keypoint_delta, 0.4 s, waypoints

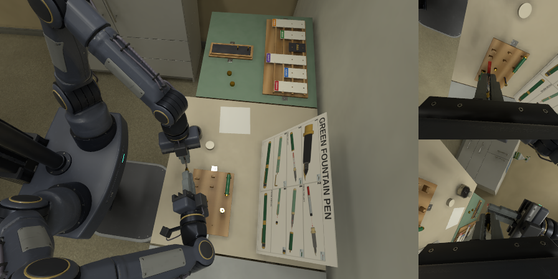R -94 693 189, -17 26 95, -49 -86 15, 8. L -104 699 247, 5 96 -26, 98 0 18, 5. Base. Camera 895, -4 91 41, 100 4 0

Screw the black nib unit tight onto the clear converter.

R500500500478496497522502503 L500499500496501500505501501 B500500500
